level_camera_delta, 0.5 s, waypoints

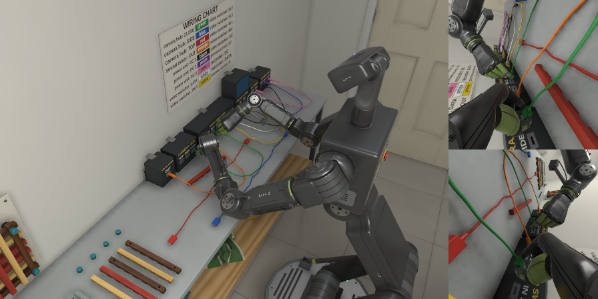R -30 1015 1414, -58 74 34, -50 0 -86, 7, tips 14 32 124, 15 62 126, 7 45 63, -10 44 55, -22 42 51. L -116 1016 1275, -59 73 35, -54 -3 -84, 7, tips 15 -31 124, 15 -62 126, 7 -45 62, -10 -43 56, -22 -42 51. Base. Camera 1911, -1 62 78, 100 1 0

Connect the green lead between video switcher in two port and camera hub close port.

R488504508499501498493t501515495i502485495m500500500r500500500l500500500 L487504507499500499493t501485496i502514496m500500500r500500500l500500500 B500500500
